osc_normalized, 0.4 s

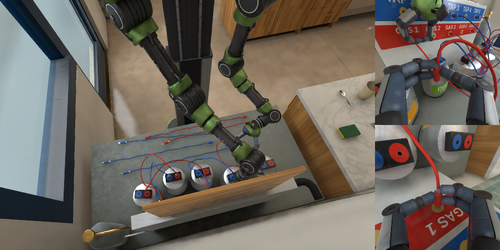R 595 207 249, 11 52 -85, -17 85 50, 6, tips 0 -11 127, 12 12 130, -12 13 131. L 439 201 252, 84 -52 -16, -54 -84 -5, 6, tips 0 12 126, 12 -11 130, -12 -13 130. Base. Camera 764 -106 1250, -46 4 -89, 14 99 -3

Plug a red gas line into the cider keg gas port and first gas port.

[0.059, -0.001, -0.003, 0.000, 0.000, 0.000, 1.00, 0.000, 0.000, 0.000, 0.000, 0.000, 0.000, 0.000, 0.000, 0.000, 0.000, 0.000, 0.000, 0.000, 0.000, 0.000, 1.00, 0.000, 0.000, 0.000, 0.000, 0.000, 0.000, 0.000, 0.000, 0.000, 0.000, 0.000, 0.000]
